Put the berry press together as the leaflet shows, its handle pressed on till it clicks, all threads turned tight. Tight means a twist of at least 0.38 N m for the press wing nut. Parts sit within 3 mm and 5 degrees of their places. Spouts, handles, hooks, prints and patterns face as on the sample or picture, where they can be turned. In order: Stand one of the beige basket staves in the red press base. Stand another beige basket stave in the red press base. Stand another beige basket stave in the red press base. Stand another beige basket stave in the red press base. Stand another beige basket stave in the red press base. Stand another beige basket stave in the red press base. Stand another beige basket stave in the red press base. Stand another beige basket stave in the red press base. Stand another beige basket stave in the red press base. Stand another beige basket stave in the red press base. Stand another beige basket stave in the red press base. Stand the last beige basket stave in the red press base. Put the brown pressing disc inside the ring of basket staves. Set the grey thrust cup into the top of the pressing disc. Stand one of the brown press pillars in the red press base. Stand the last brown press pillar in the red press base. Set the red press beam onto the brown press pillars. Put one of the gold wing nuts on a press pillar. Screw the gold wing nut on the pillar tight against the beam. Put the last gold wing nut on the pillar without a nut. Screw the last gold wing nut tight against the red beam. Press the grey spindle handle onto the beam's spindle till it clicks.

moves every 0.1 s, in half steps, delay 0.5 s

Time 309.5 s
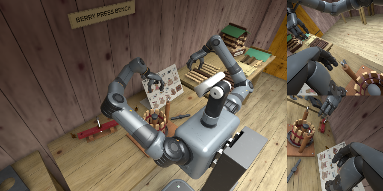C540 R591660514500600499400500495047t517515624i526579625m506578624r487540566e660666465 L513668464505599490409501458056t516489624i527417625m506417625r487460567e466621375

L377520481495454495500
L377528481495454495500
L381538482497454493500
L383546480497454493500
L387558481497454493500
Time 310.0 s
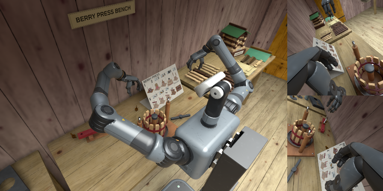C540 R591660514500600499400500495047t517515624i526579625m506578624r487540566e660666465 L479669458515598488436500423056t516489624i527417625m506417625r487460567e460622360

L396570481498454491500
L407582484500454492500
L417592486499454494500
L431602487501454494500e488536487
L445610490502454492500e490538488
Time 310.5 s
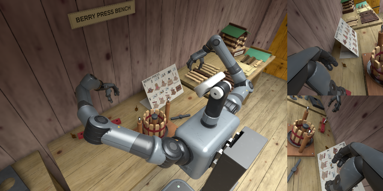C540 R591660514500600499400500495047t517515624i526579625m506578624r487540566e660666465 L446678453526596493475500403056t516489624i527417625m506417625r487460567e455629352

L463608492504456493500e490538492
L477602495503462495500e492540490
L486588497503472497500e495536495
L496572499502482498500e496532501
L500554502500490500500e498528502
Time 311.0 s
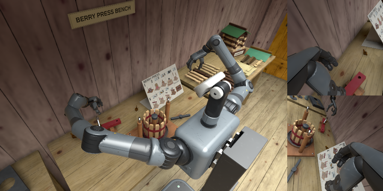C540 R591660514500600499400500495047t517515624i526579625m506578624r487540566e660666465 L424703450534594506519499402056t516489624i527417625m506417625r487460567e452640349

L502538502e499522506
L500520500
L500504500
hold
hold
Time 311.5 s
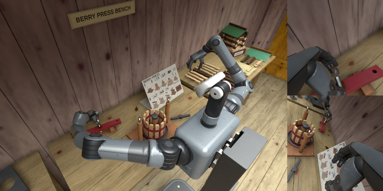C540 R591660514500600499400500495047t517515624i526579625m506578624r487540566e660666465 L419727449535592517545499410056t516490624i527417625m506417625r487460567e451649348

L502520498
L502540498
L502546500502502500500
L502542500
L500536498
